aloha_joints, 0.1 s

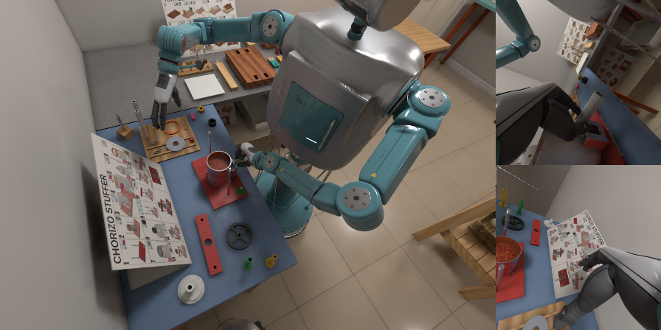R joints 28 67 -12 121 71 -74 10, 446 -329 263, 0 0 -100, 90 43 0, 96, tips 15 -12 123, 22 106 124, 4 106 126. L joints 78 12 -119 104 19 -14 26, 309 -125 82, 25 -35 -90, 35 90 -25, 6, tips 15 -33 124, 16 -61 125, 7 -45 63. Torso joints 349. Base. Camera 707 213 840, -45 -33 -83, -70 71 10
[1.367, 0.214, -2.072, 1.814, 0.326, -0.236, 0.449, 0.06, 0.015, -0.033, 0.124, 0.016, -0.061, 0.125, 0.007, -0.045, 0.063, 0.489, 1.172, -0.213, 2.107, 1.232, -1.291, 0.171, 1.00, 0.015, -0.012, 0.123, 0.022, 0.106, 0.124, 0.004, 0.106, 0.126, 0.349, 0.000, 0.000, 0.000]

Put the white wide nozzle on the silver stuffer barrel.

[1.358, 0.216, -2.073, 1.806, 0.320, -0.232, 0.445, 0.00, 0.017, -0.058, 0.114, 0.021, -0.037, 0.114, 0.006, -0.045, 0.063, 0.489, 1.172, -0.214, 2.106, 1.232, -1.291, 0.170, 1.00, 0.015, -0.013, 0.123, 0.021, 0.106, 0.124, 0.004, 0.106, 0.126, 0.349, 0.000, 0.000, 0.000]
